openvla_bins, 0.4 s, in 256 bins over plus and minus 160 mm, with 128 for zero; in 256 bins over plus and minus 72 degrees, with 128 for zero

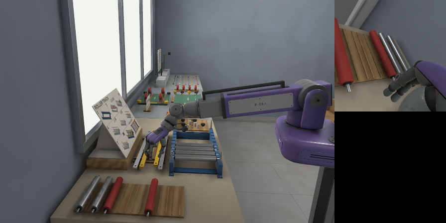R -58 203 1142, -10 95 30, -82 9 -56, 37, tips 15 21 122, 23 73 123, 6 74 123, -8 31 78, -18 32 70. Base. Camera 633, 1 -96 -29

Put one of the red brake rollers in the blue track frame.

72 151 73 124 155 141 101 128 128 128 128 128 128 128 128 128 128 128 128 128 128 128 128 128 128
